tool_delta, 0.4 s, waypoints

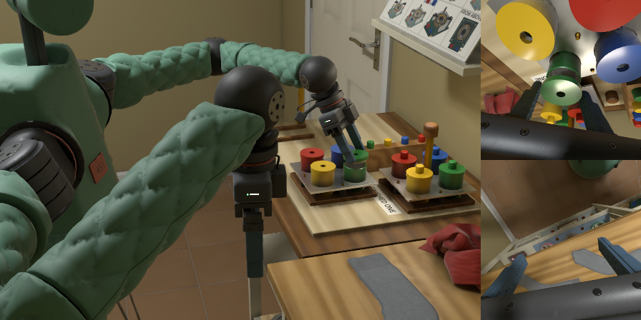R 1 479 756, 0 100 0, -1 0 100, 110. L 252 645 1408, 41 88 -22, 46 1 89, 59. Base. Camera 1603, -1 42 91, 100 4 0

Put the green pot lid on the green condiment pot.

R500500500 L502501505500501500491 B500500500
